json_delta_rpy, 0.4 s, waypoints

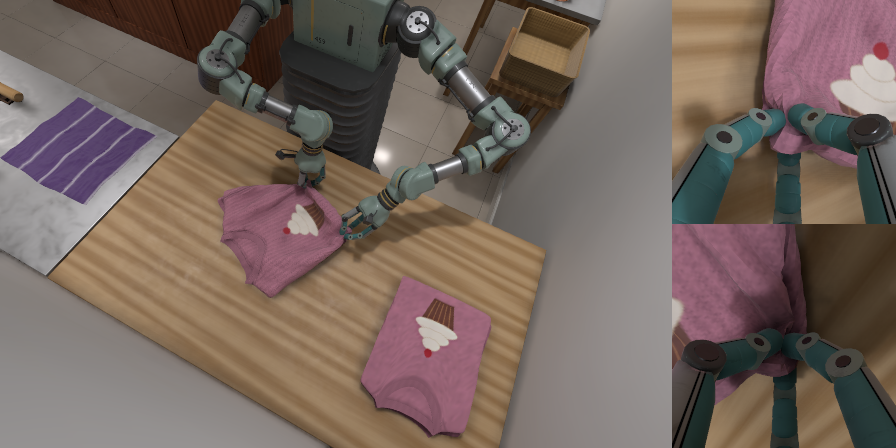R 406 80 38, 15 -3 -99, -99 2 -15, 4, tips 0 -10 146, 2 4 147, -13 8 145. L 519 276 62, 57 -42 -71, 16 -78 60, 5, tips 0 12 146, 3 -4 147, -15 -4 145. Base. Camera 963 391 1003, -43 -15 -89, -45 89 7

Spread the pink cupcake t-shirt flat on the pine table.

{"right": {"position": {"x": -9.0, "y": 11.3, "z": -1.2}, "rotation": {"roll": -2.7, "pitch": 2.0, "yaw": 3.5}, "grip": 0.16, "thumb": {"thumb_x": 0.0, "thumb_y": 23.3, "thumb_z": -14.8}, "index": {"index_x": -29.3, "index_y": -18.9, "index_z": -27.2}, "middle": {"middle_x": 25.8, "middle_y": -15.9, "middle_z": -19.6}}, "left": {"position": {"x": -14.9, "y": 18.8, "z": -33.9}, "rotation": {"roll": -0.9, "pitch": 0.9, "yaw": 1.7}, "grip": 0.14, "thumb": {"thumb_x": 0.0, "thumb_y": -21.3, "thumb_z": -12.7}, "index": {"index_x": -29.5, "index_y": 18.8, "index_z": -27.4}, "middle": {"middle_x": 26.9, "middle_y": 10.9, "middle_z": -18.0}}, "base": {"forward": -0.2, "left": 0.0, "turn_left": 0.0}}
